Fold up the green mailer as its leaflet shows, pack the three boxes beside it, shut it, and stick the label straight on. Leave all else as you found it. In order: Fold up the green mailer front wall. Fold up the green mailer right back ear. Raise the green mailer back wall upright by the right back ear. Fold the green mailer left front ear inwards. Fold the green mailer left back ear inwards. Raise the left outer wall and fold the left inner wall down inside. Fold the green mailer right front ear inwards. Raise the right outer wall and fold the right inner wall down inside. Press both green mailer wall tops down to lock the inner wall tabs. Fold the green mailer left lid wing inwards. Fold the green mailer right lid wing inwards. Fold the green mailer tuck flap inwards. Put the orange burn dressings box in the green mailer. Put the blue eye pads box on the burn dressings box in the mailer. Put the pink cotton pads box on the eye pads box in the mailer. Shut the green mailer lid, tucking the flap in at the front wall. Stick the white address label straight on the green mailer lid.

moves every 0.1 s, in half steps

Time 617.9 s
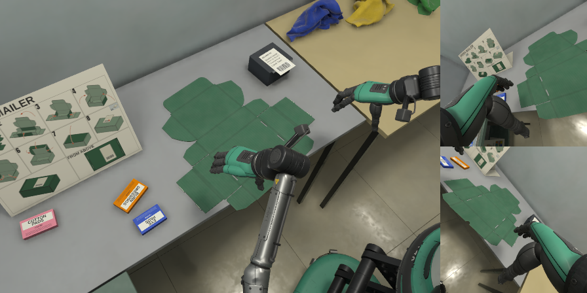C558 R597690397500600500419500558096t515488623i521606624m504606625r487607622l472604602e701627379 L517694355500600500581500441096t515512623i521394624m504394625r487393622l472396602e519675261

hold
R502492499e504506505 L502492499e506508505
R502476499e508508514 L502474499e516512512
R502460499501500502500e508504520 L502458499501500502500e526506515
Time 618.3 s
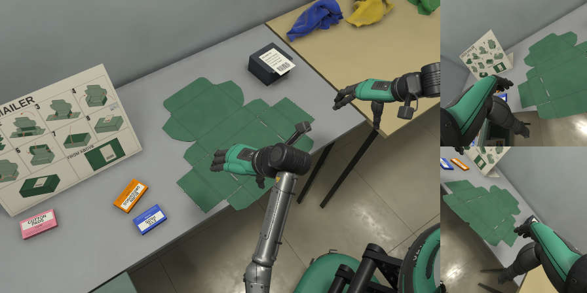C558 R597687397500600500419500558096t515488623i521606624m504606625r487607622l472604602e702628380 L517691355500600500581500441096t515512623i521394624m504394625r487393622l472396602e520676263

R502452499e507496523 L502450499e530498516
R501454498e501494523 L502454499e532494517
R498462499e498492521 L500464500e532496515
R496478501e495494518 L498480501e531504513
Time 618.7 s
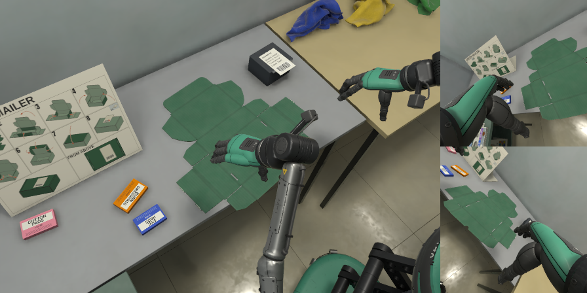C558 R597677397499600500419499558096t515488623i521606624m504606625r487607622l472604602e703627385 L518680355499600500581501441096t515512623i521394624m504394625r487393622l472396602e527675266

R498494501499500498500e496504514 L496498501e524516511
R500502500 Le511514507
hold
L500496500500500500500
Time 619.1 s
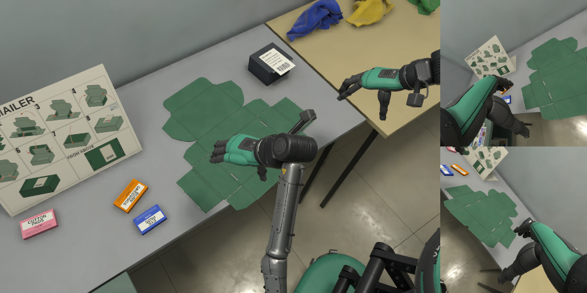C558 R597677397500600500419500558096t515488623i521606624m504606625r487607622l472604602e703628387 L517681355500600500581500441096t515512623i521394624m504394625r487393622l472396602e530678268

hold
B501500498
R500498500 B504502489
B508505474
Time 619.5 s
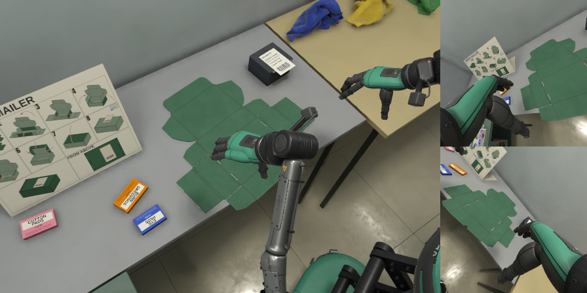C558 R599677398500600500420500560096t515488623i521606624m504606625r487607622l472604602e703628386 L518681358500600500579500439096t515512623i521394624m504394625r487393622l472396602e529677269

B514508458
B519510445
B522511437
B523511433
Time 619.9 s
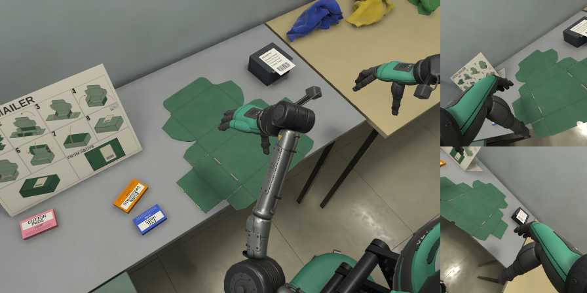C558 R609677404500600500431500573096t515488623i521606624m504606625r487607622l472604602e710628375 L523681378500600500568500427096t515512623i521394624m504394625r487393622l472396602e520677287

B522511433
B520510438
B518509447
B514507460
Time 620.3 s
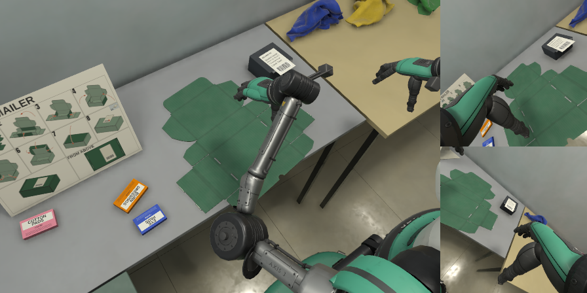C558 R622677408500600500445500584096t515488623i521606624m504606625r487607622l472604602e716628361 L532681398500600500554500416096t515512623i521394624m504394625r488393622l472396602e513677310

B508504476
hold
hold
hold
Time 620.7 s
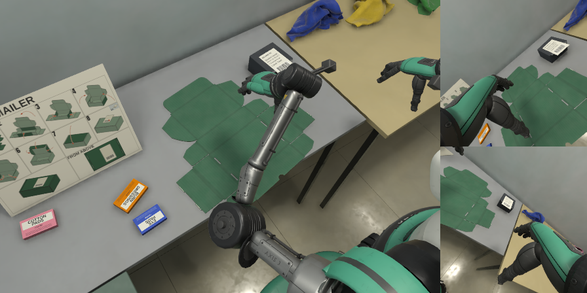C558 R624677409500600500448500585096t515488623i521606624m504606625r487607622l472604602e717628358 L534681401500600500552500414096t515512623i521394624m504394625r487393622l472396602e512677315

hold
hold
hold
hold
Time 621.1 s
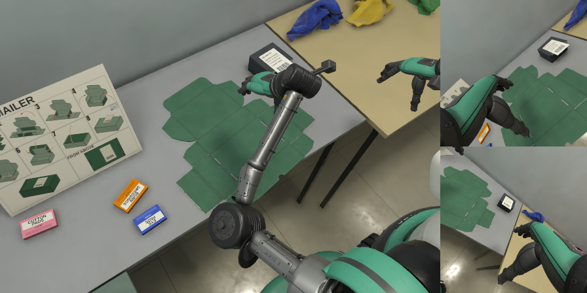C558 R624677409500600500447500585096t515488623i521606624m504606625r487607622l472604602e717628358 L534681401500600500552500414096t515512623i521394624m504394625r487393622l472396602e512677315

hold
hold
Rm500497500
Ri498500500m500480498r500487501l500497502
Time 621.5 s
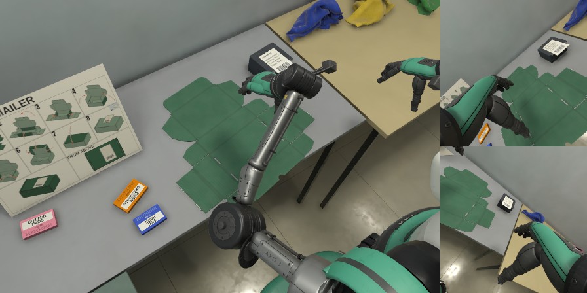C558 R624677409500600500447500585096t515488623i521606624m504604625r487606622l472604602e717628358 L534681401500600500552500414096t515512623i521394624m504394625r487393622l472396602e512677315

Ri496500500m500453483r500460494l502476507
Ri495500500m502446459r502440468l506444494
Rm503463455r503452451l507441464
Ri498500500m502487470r502479456l504465454
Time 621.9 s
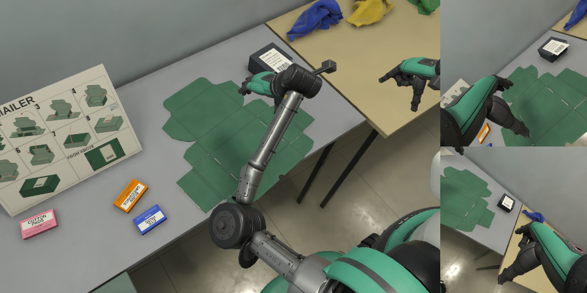C558 R624677409500600500448500585072t515488623i516604624m506546587r489544590l478546594e717628358 L534681401500600500552500414096t515512623i521394624m504394625r487393622l472396602e512677315

Rr501496477l501494469
Rm500500496l500501487
R500500500t500501500i500499500r500500497l501501495
R483512507500494500500t500506502i500493502 L492516488502504501500
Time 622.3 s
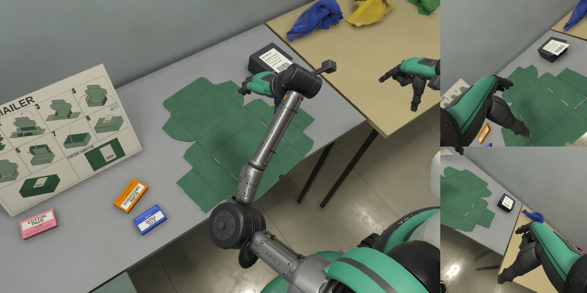C558 R623677409500600500447500585070t515489623i515604624m506544574r490540567l479539560e717628358 L534681400500600500551501414096t515512623i521394624m504394625r488393622l472396602e512677315

R460528519502488501500t500511501i500489501 L479538471507510502500
R444538530503484503500t500514500i500485497 L470554463511512503500
R436546536503482503500t500511497i500488494e447670575 L464564457514514504500
R430552538503480503500t500509493i500489487e432652558 L462572451514516504500
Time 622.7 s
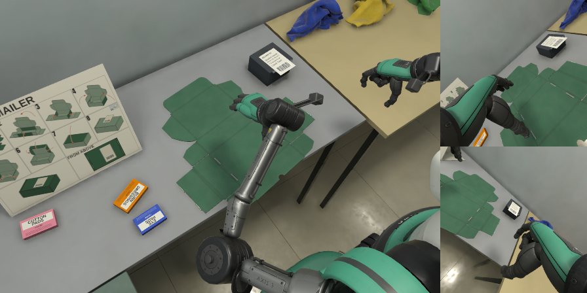C558 R611686416497600501437498578045t515505623i515586620m506544574r490540566l479539560e711654373 L527694392497600509543510410096t515512623i521394624m504394625r488393622l472396602e506686300

R423552536505478503500t500511486i500491486 L461572447514516504500
R423552536505478503500t501510485i500497492 L459572448514516504500
R423552536506478505500t500504491i501498495 L459574448514518506500
R426554537504478505500t499501499i500499500 L461574447514518506500
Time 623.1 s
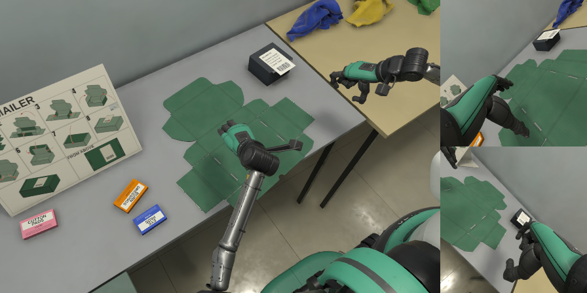C558 R595698425495600502425495566031t516515608i516578608m506544574r490540566l479539560e695675381 L518710381495598521530521407096t515512623i521394624m504394625r488393622l472396602e501691274

R426554539504478505500t500504500i501495498m500500498r500500498l500500498 L461572449514516504500
R427554541506478505500t500502499i500499499m500499500r500500499l500500499 L460574450514516504500e491466400
R427554541506480505500t500504498i500497499m500500499r500500499l500500499 L460574450514516504500e493458410
R427554541505480503500t500499499i500502500m500500501r500500501l500500501 L463568453514516504500
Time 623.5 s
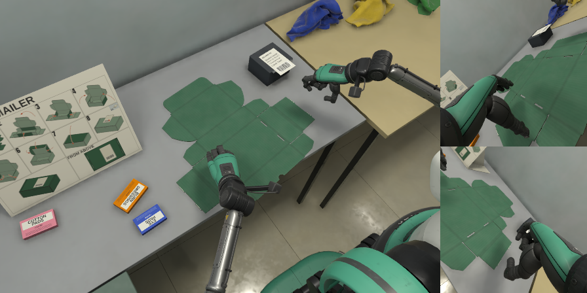C558 R579711433492600503416492553026t516518607i516575607m506544573r490540565l479539559e680684384 L509726371495595531518532407096t515512623i521394624m504394625r488393622l472396602e499684251

R427552541506478505500i500502500 L477540472509510503500
R427552541506478505500 L493514490
R430552544506478505500
R430552544504478505500
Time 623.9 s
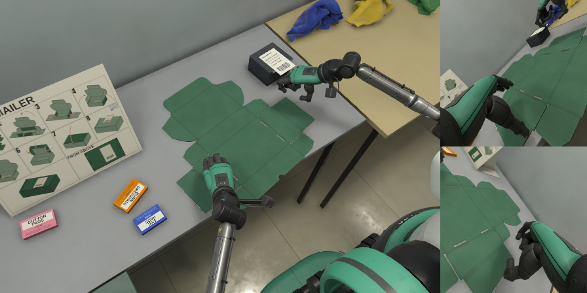C558 R563723442489599503408489538029t516517607i516578607m506544574r490540566l479539560e663687387 L507730368495594534514534407096t515512623i521394624m504394625r487393622l472396602e499681246

R427552543504480505500
R430550544506480505500 L500500500
R443540538505484503500
R456530532505488503500
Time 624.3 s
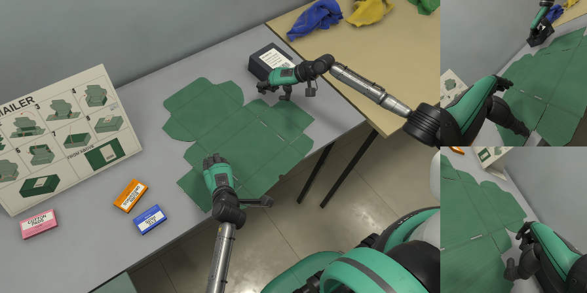C558 R548733450486599502404486524029t516517607i516578607m506544574r490540566l479539560e641685387 L507730368495594534515534407096t515512623i521394624m504394625r487393622l472396602e499682246

R462524533505490503500
R472520523503492503500
R485508511502496501500
hold
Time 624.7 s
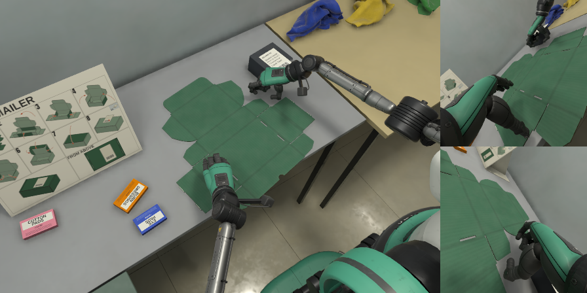C558 R543737453485599503403484518029t516517607i516578607m506544574r490540566l479539560e626678386 L507730368495594534515534407096t515512623i521394624m504394625r487393622l472396602e499682246

hold
hold
hold
hold
R501498502
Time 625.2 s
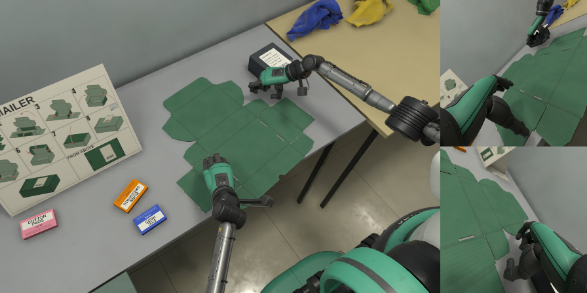C558 R543737453485599503403484519029t516517607i516578607m506544574r490540566l479539560e626678386 L507730369495594534515534407096t515512623i521394624m504394625r487393622l472396602e499682246

hold
hold
hold
hold
R501498502e496506495
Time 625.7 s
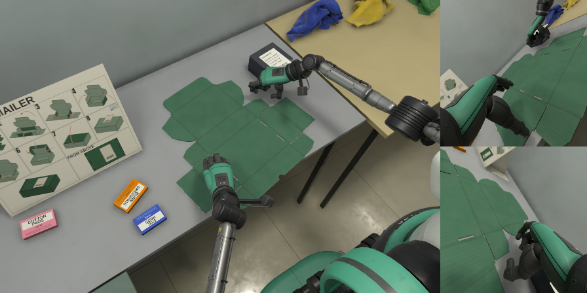C558 R543737453485599503403484519029t516517607i516578607m506544574r490540566l479539560e626677386 L507730368495594534515534407096t515512623i521394624m504394625r487393622l472396602e499682246

Re491510490
R500500500
R500498500502500499500e488508489
R501496502e485510486
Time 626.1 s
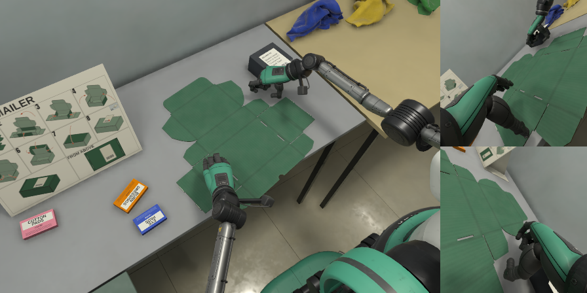C558 R543737453484599503403484519029t516517607i516578607m506544574r490540566l479539560e624679384 L507730369495594534515534407096t515512623i521394624m504394625r487393622l472396602e499682246

Re486506488
Re486504490
Re484502488
R501498502500502500500
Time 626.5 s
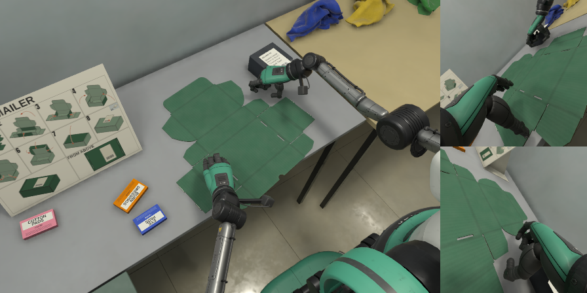C558 R543737453484599503403484519029t516517607i516578607m506544574r490540566l479539560e621680382 L507730369495594534515534407096t515512623i521394624m504394625r487393622l472396602e499682246

Re484498490
R502498501e480496489
R500498500e482496489
R501498502e485496492
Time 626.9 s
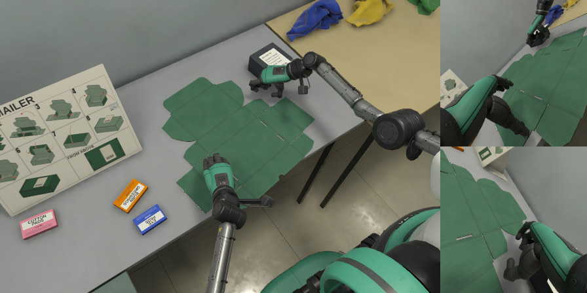C558 R543737453484599503403484519029t516517607i516578607m506544574r490540566l479539560e617680380 L507730368495594534515534407096t515512623i521394624m504394625r487393622l472396602e499682246

R500504500e488494495 L500504500
R501516498e495490504 L500514500
R499530496498500501500e505478515 L500528500
R499534496498500501500e513466528 L498534501
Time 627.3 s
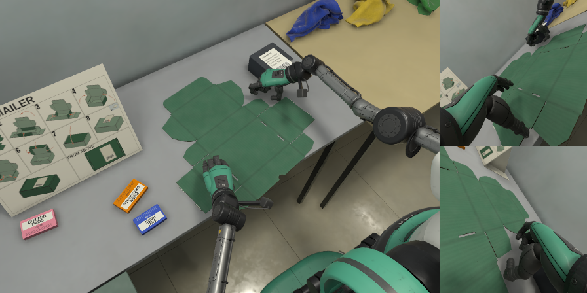C558 R543741453484599503403484519029t516517607i516578607m506544574r490540566l479539560e616677381 L506733369495594534515534407096t515512623i521394624m504394625r487393622l472396602e500683246

R500530492498500501500e511472522 L501530502
R503516495e505488511 L500514500
Re501498502
L500500500
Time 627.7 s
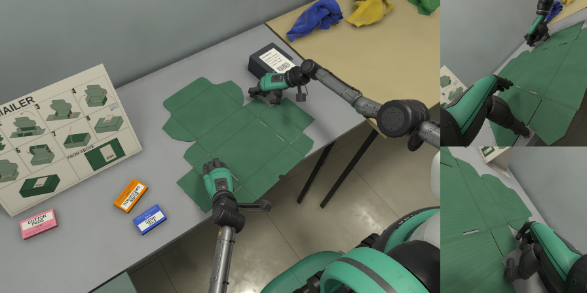C558 R543745451484599502403483519029t516517607i516578607m506544574r490540566l479539560e618673384 L507737369495594534515534407096t515512623i521394624m504394625r488393622l472396602e501685247

hold
hold
R500500500
R500502500 L499500502
L491502511
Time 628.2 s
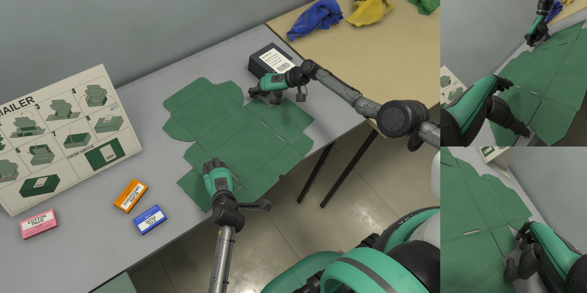C558 R543745451484599502403483519029t516517607i516578607m506544574r490540566l479539560e618673384 L506737369495594534515534407096t515512623i521394624m504394625r487393622l472396602e501685247

R502500499 L489502518
L493502512
hold
Lt500497501
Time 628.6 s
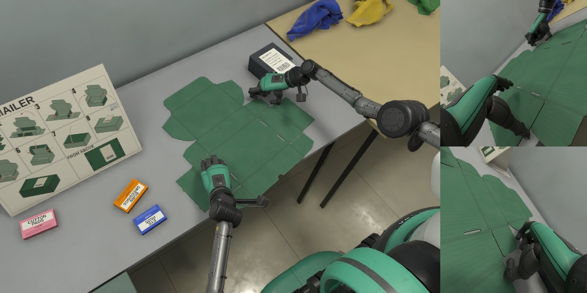C558 R543745451484599502403484519029t516517607i516578607m506544574r490540566l479539560e618673384 L505737371495594534515534407096t516514622i521394624m504394625r488393622l472396602e501686249

Lt499497501
Rt500499500
Lt499496501
R501502498 L498502501
R514502483498498501500 L496502501
R529502470 L493502504t499496501
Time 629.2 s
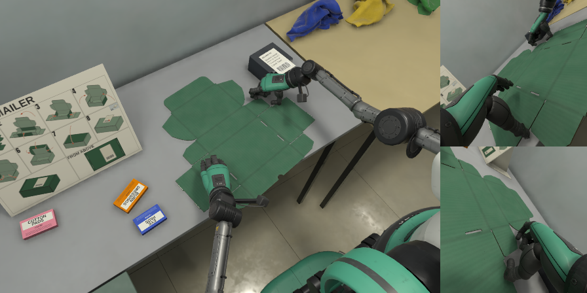C558 R544745450483599501403483518029t515516607i516578607m506544574r490540566l479539560e617681379 L505737371495594533515534407096t515513623i521394624m504394625r487393622l472396602e501686249

R539504469 L489502505
R540506473 L490502507t499496501
R540506475t502499499 L490502507
R537506476 L490502509t500496501
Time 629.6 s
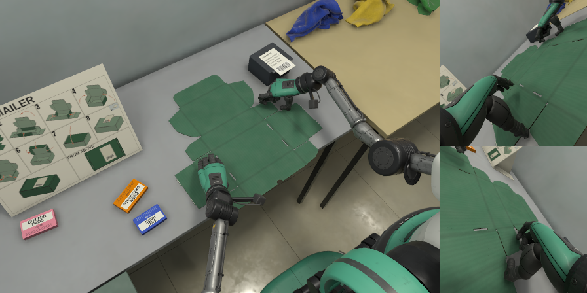C558 R553745445484599501403484518029t515517607i516578607m506544574r490540566l479539560e617695367 L503737373495594533515534407096t514512623i521394624m504394625r487393622l472396602e500686251

R521504485t502499500 Lt501496501
hold
R499504498
hold
Rt502498500 Lt502497501
hold
Lt503496501
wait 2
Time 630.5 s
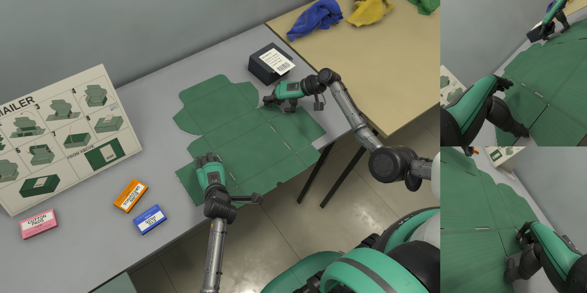C558 R556745443484599501403484518030t516516607i516578607m506544574r490540566l479539560e618698365 L502737373495594533514534407096t515511623i521394624m504394625r488393622l472396602e500686251

hold
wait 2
R502482493498502501500e503512491 L501478502502502501500
R503464482500506500500e509524481 L504460505501506502500t503497500
R504468457501518502500t500500499e522548449 L510468514496516501500t500501500
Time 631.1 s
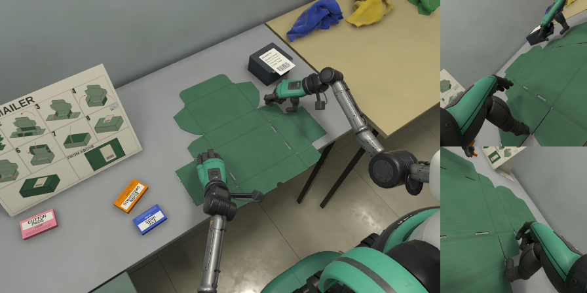C558 R556740441484599502404484522030t517515607i516578607m506544574r490540566l479539560e619701362 L502732374495594533510534406096t517508623i521394624m504394625r487393622l472396602e498684251

R507488427501528502500t499501500e538564419 L516488518492526502500t498503500
R507500408500532500500e549568408 L517500522491532505500
R508502403498534501500t499500500e559558411 L518502526491534505500t499502500
R508504403498536501500e563546420 L520504525490534503500
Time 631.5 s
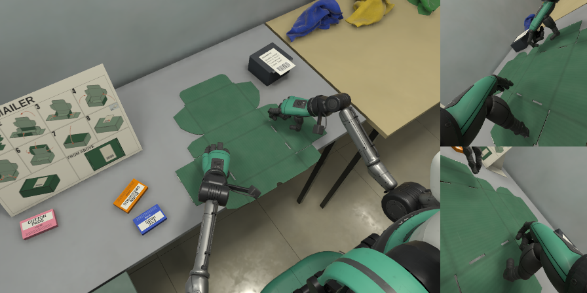C558 R558740421486599505412485546030t516516607i516578607m506544574r490540566l479539560e629714344 L507732379500596527486527405096t515512623i521394624m504394625r488393622l472396602e495680259

R511502405498536501500e566534428 L520502525490534503500
R511502405498536501500e564526435 L520502525491534505500
R511504407500534500500e560518444 L520502525491536505500
R509504407500534500500e556512451 L520504525491536505500
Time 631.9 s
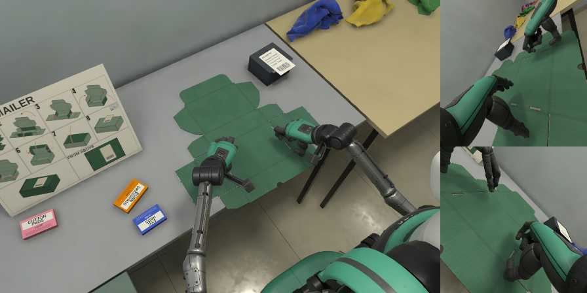C558 R561741401489599509428486568030t516516607i516578607m506544574r490540566l479539560e642720329 L511733384502598520461519410096t515512623i521394624m504394625r487393622l472396602e494680269

R509502407498536501500e552506459 L518502526491534505500
R509502407498536501500e545502470 L520502525490534503500
R509502414498534501500e538500480 L520502525490534503500
R507502448498520499500e520500492 L520504525491534505500
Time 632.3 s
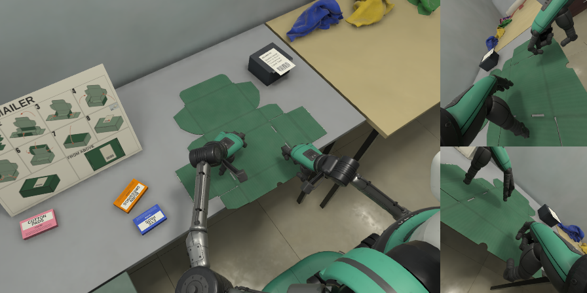C558 R563741383492599512447486584030t516516607i516578607m506544574r490540566l479539560e653721321 L516734389504599512438512422096t515512623i521394624m504394625r487393622l472396602e496681282

R503502482499508498500e504500501 L520504525491534505500
Re499502502 L521504527491534505500
L521504527491534505500
L520506523491530505500
